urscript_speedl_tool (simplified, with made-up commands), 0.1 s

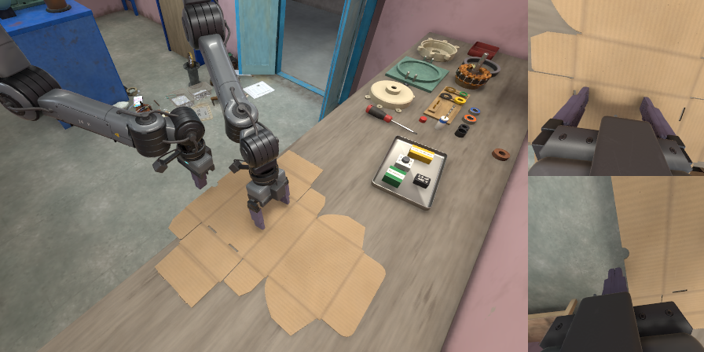R -171 604 476, 0 100 0, 76 0 -65, 0. L 34 607 384, 18 97 -15, -66 0 -75, 94. Base. Camera 1409, 1 77 64, 100 -2 0

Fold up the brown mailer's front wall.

right: speedl(in_tool([0.000, 0.000, 0.000, 0.00, 0.00, 0.00]), a=5)
right: rq_move(243)
left: speedl(in_tool([-0.026, 0.004, 0.039, 0.00, 0.00, 0.00]), a=5)
left: rq_move(0)
set_base([0.000, 0.000, 0.00])
